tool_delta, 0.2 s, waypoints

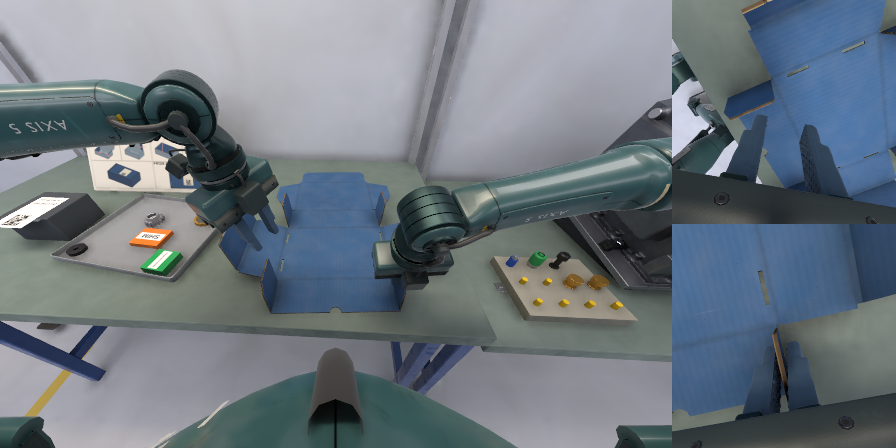R 122 364 256, 8 95 29, 100 -8 1, 8. L -125 269 278, 17 98 9, 55 -17 82, 31. Base. Head 0 41. Camera 406, 0 66 75, 100 0 0

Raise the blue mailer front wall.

R499497506501500500492 L483497506499496481503 B500500500 E500500
